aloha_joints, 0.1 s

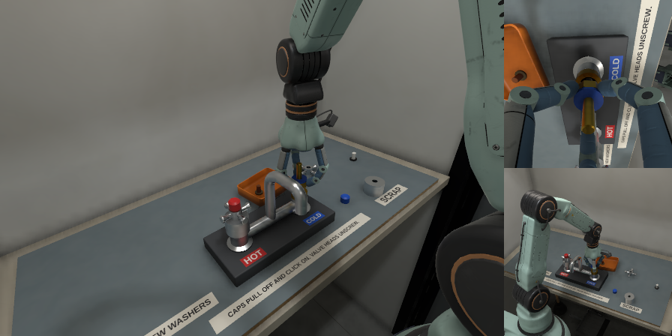R joints 15 8 124 3 40 -166, 354 -100 124, 0 0 -100, -85 53 0, 27, tips 0 -20 145, 18 11 145, -20 11 145. Torso joints 279. Base. Camera -1 254 456, 72 -47 -51, -58 -81 -8
[0.270, 0.146, 2.162, 0.056, 0.703, -2.899, 0.19, 0.000, -0.020, 0.145, 0.018, 0.011, 0.145, -0.020, 0.011, 0.145, 0.279, 0.000, 0.000, 0.000]

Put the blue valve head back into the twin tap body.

[0.270, 0.156, 2.167, 0.057, 0.688, -2.900, 0.08, 0.000, 0.007, 0.128, -0.018, -0.006, 0.119, 0.016, -0.011, 0.116, 0.279, 0.000, 0.000, 0.000]
